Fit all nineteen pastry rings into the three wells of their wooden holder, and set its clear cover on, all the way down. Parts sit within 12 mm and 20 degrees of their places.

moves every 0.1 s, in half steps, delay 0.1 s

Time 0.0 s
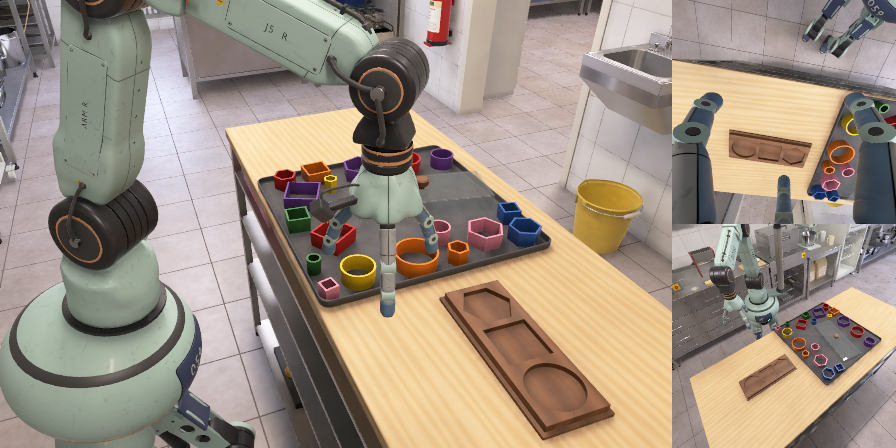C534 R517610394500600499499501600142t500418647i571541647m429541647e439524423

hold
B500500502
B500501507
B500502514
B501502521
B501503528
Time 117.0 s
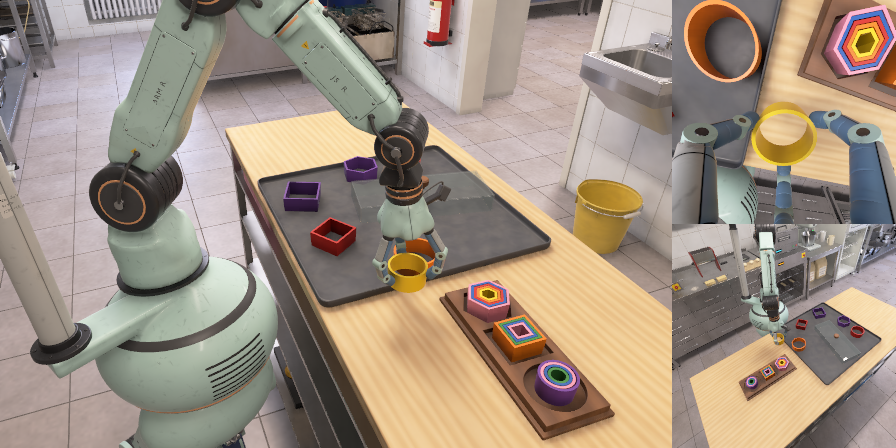C534 R535649438509600502514500401064t500460646i535520646m465520646e462532454

R595502411
R595502411497498500500
R595502411
R594504413
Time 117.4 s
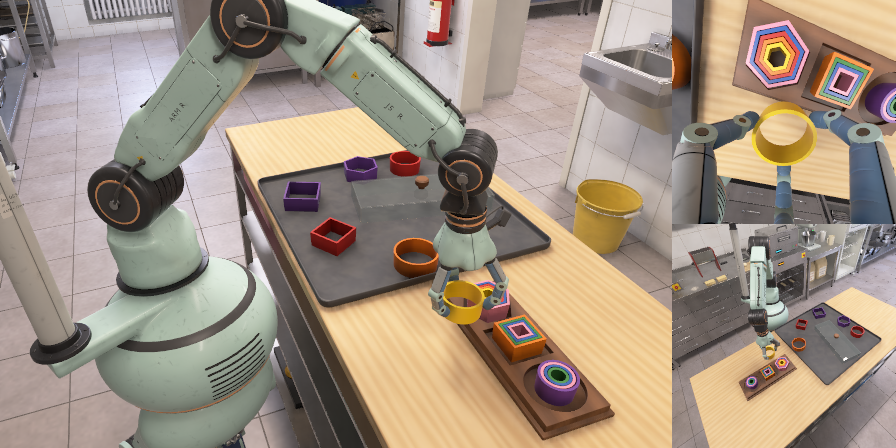C534 R555649419508600501515500401064t500460646i535520646m465520646e477542442

R594504413500500500500
R591502415
R584502423
R572504434
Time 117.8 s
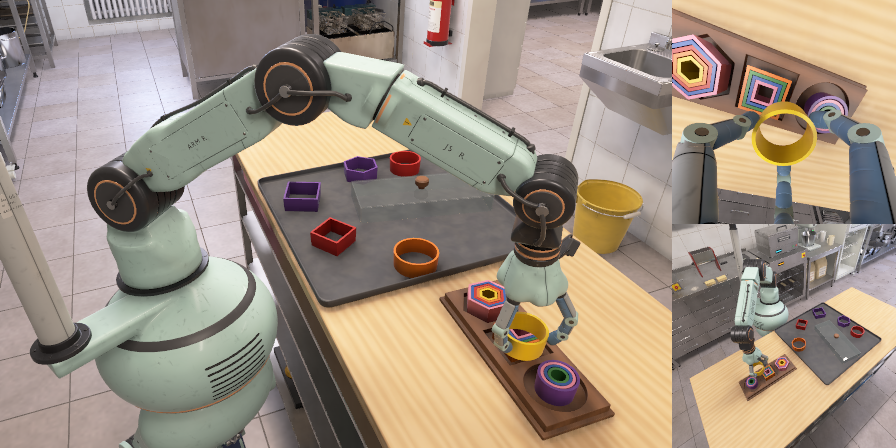C534 R575649400507600502515501401064t500460646i535520646m465520646e491561430

R552508453
R534512472
R518508487
hold
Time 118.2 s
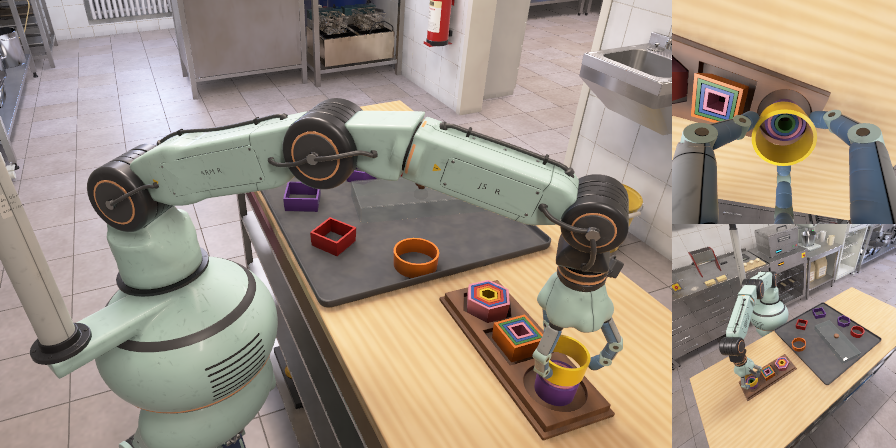C534 R584650391507600501515500401064t500460646i535520646m465520646e500581422

R500500500
R500500500
hold
R496504498499500498500
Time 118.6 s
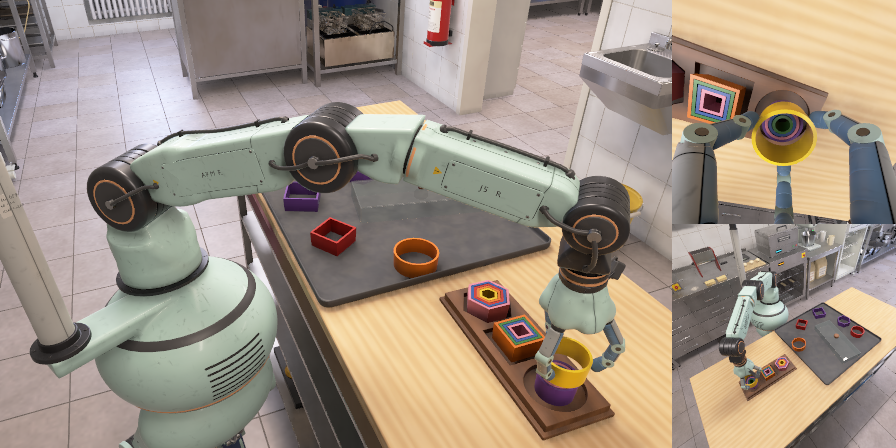C534 R585651390508600501515500401064t500460646i535520646m465520646e500582422

R493506498
R495504497
R499506498
R500514500
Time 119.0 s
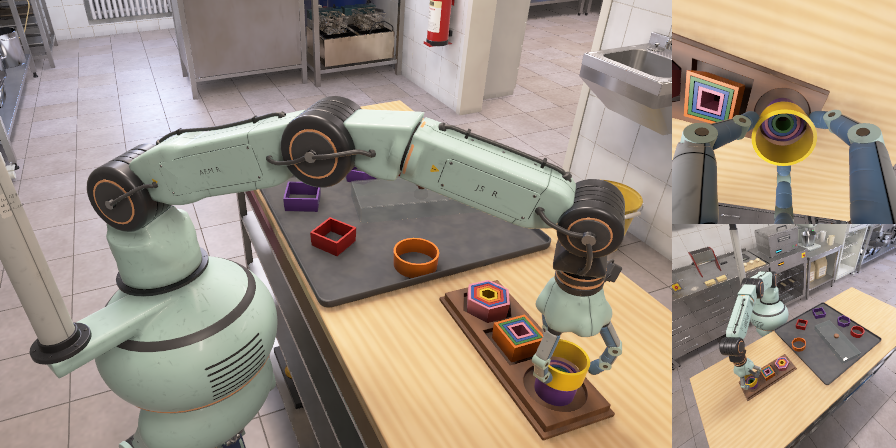C534 R584652390509600500515499401064t500460646i535520646m465520646e499580422

R500522500
R500526500
R500528500
R500528500
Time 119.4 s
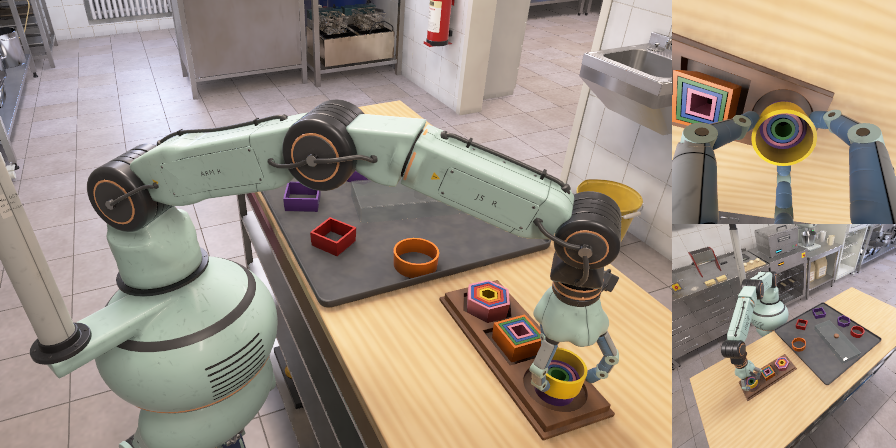C534 R584657390509600501515499401064t500460646i535520646m465520646e500581422

R500528500t500510498i488492497m513494497
R500520500t500503499i496497499m504498499
R500510500t500499500i501501500m499500500
Rt500497500i502502500m497501500
